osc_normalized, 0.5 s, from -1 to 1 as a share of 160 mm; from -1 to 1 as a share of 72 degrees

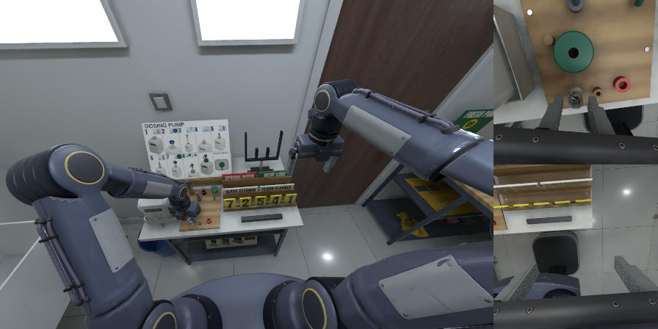R 377 -237 1180, 0 0 -100, 0 -100 0, 110. L 428 206 854, 0 0 -100, -26 -97 0, 35. Base. Camera 53 -9 1552, 70 -8 -71, -11 -99 0

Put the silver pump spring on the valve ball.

[0.000, 0.000, 0.000, 0.000, 0.000, 0.000, -1.00, 0.006, 0.006, 0.078, 0.000, 0.000, 0.000, 0.68, 0.000, 0.000, 0.000]
